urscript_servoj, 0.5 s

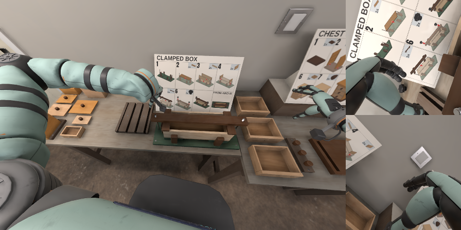R joints 1 69 10 127 50 -47 50, 493 -361 218, 57 8 -82, 81 11 58, 81, tips 13 -10 103, 18 89 104, 3 90 105. L joints 85 65 -77 130 81 -105 104, 459 180 165, 6 31 -95, -98 19 0, 58, tips 13 -4 105, 18 -75 106, 3 -75 106. Torso joints 252. Base. Head 12 48. Camera 128 15 548, 56 14 -81, 21 -98 -3
servoj([0.0115, 1.1981, 0.1705, 2.2153, 0.8762, -0.8207, 0.8657]) # right
rq_move(0) # right
set_thumb([0.013, -0.010, 0.103]) # right
set_index([0.018, 0.089, 0.104]) # right
set_middle([0.003, 0.090, 0.105]) # right
servoj([1.4749, 1.1298, -1.3483, 2.2752, 1.4147, -1.8363, 1.8121]) # left
rq_move(71) # left
set_thumb([0.013, -0.004, 0.105]) # left
set_index([0.018, -0.075, 0.106]) # left
set_middle([0.003, -0.075, 0.106]) # left
set_torso([0.252])
set_base([0.000, 0.000, 0.0000])
set_head([0.2103, 0.8381])

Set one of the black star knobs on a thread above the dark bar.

servoj([0.0155, 1.1977, 0.1667, 2.2133, 0.8754, -0.8231, 0.8667]) # right
servoj([1.2449, 1.4473, -1.2308, 2.0947, 1.2343, -1.1622, 0.9839]) # left
set_thumb([0.013, -0.003, 0.105]) # left
set_base([0.000, 0.000, 0.0001])
